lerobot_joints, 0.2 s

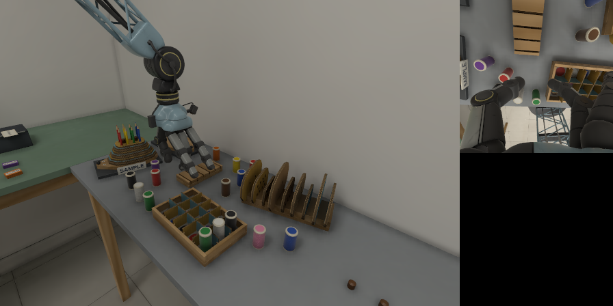R joints -41 50 -36 102 40 43 78, 711 157 121, -1 -3 -100, -8 -100 3, 45, tips 0 -35 176, 30 124 157, 0 34 178, -30 125 157. Torso joints 583. Base. Camera 291 -358 477, 72 53 -45, 60 -80 2
{"j1.pos": -40.6, "j2.pos": 50.3, "j3.pos": -36.4, "j4.pos": 101.7, "j5.pos": 39.5, "j6.pos": 42.5, "j7.pos": 78.2, "grip.pos": 30, "thumb_x.pos": 0.0, "thumb_y.pos": -35.3, "thumb_z.pos": 176.0, "index_x.pos": 30.3, "index_y.pos": 124.0, "index_z.pos": 157.4, "middle_x.pos": 0.0, "middle_y.pos": 33.5, "middle_z.pos": 178.1, "ring_x.pos": -30.3, "ring_y.pos": 124.8, "ring_z.pos": 156.9, "t1.pos": 583.3, "forward.pos": 0.0, "left.pos": 0.0, "turn_left.pos": 0.0}

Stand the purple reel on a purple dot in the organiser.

{"j1.pos": -43.4, "j2.pos": 51.9, "j3.pos": -35.7, "j4.pos": 97.5, "j5.pos": 38.3, "j6.pos": 44.4, "j7.pos": 80.8, "grip.pos": 30, "thumb_x.pos": 0.0, "thumb_y.pos": -35.4, "thumb_z.pos": 175.9, "index_x.pos": 30.3, "index_y.pos": 123.7, "index_z.pos": 157.7, "middle_x.pos": 0.0, "middle_y.pos": 33.8, "middle_z.pos": 178.0, "ring_x.pos": -30.3, "ring_y.pos": 124.9, "ring_z.pos": 157.2, "t1.pos": 583.2, "forward.pos": 0.1, "left.pos": 0.0, "turn_left.pos": 0.0}
